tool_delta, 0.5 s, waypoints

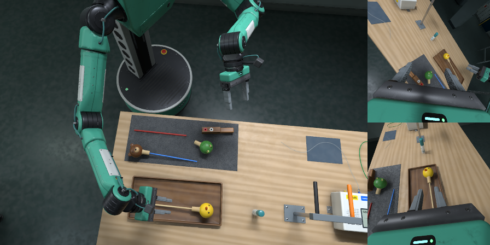R -62 957 -21, 73 68 -11, -10 -5 -99, 30. L 197 835 346, 18 66 -73, -75 -39 -54, 87. Camera 1125, 0 95 30, 100 0 0

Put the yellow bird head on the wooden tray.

R505500492500500500500 L500500500
